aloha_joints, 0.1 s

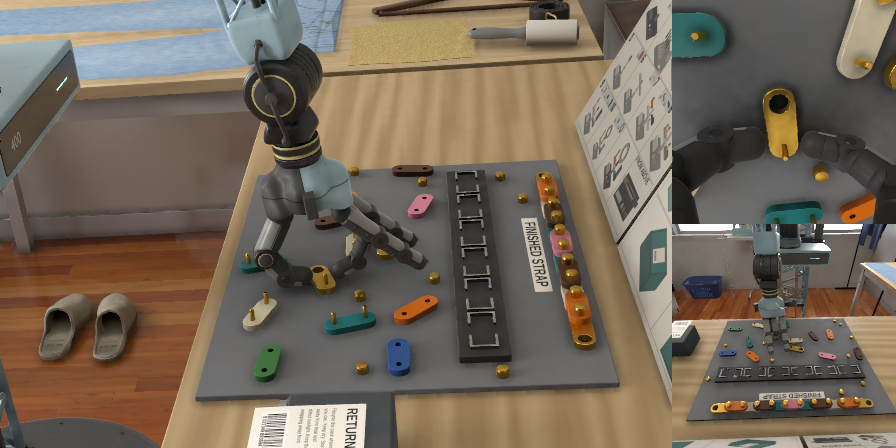R joints 13 38 3 130 0 7 -22, 555 -76 782, 8 2 -100, 97 21 9, 26, tips 0 -26 158, 30 123 158, 0 23 160, -30 123 158. Torso joints 496. Camera 714 -1305 1512, -10 88 -47, 99 6 -9
[0.219, 0.670, 0.055, 2.271, -0.003, 0.121, -0.384, 0.17, 0.000, -0.026, 0.158, 0.030, 0.123, 0.158, 0.000, 0.023, 0.160, -0.030, 0.123, 0.158, 0.496]

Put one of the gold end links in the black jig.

[0.219, 0.685, 0.054, 2.271, -0.004, 0.105, -0.384, 0.17, 0.000, -0.026, 0.158, 0.030, 0.125, 0.157, 0.000, 0.023, 0.160, -0.030, 0.125, 0.157, 0.496]
